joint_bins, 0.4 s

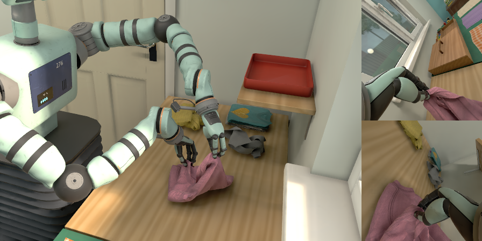R joints 59 14 -48 88 59 -89 21, 522 61 89, 24 -22 -95, 42 90 -10, 1, tips 14 34 103, 17 48 105, 3 48 104. L joints 106 37 -97 78 94 -32 30, 624 -30 221, 18 -8 -98, -63 76 -17, 0, tips 11 -31 106, 18 -42 105, 3 -41 106. Torso joints 228. Base. Camera 719 -689 723, -24 82 -52, 95 30 2

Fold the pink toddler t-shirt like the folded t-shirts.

128 131 130 138 134 118 135 0 128 128 128 128 128 128 128 128 128 128 128 128 128 128 128 128 0 128 128 128 128 128 128 128 128 128 128 128 128 128
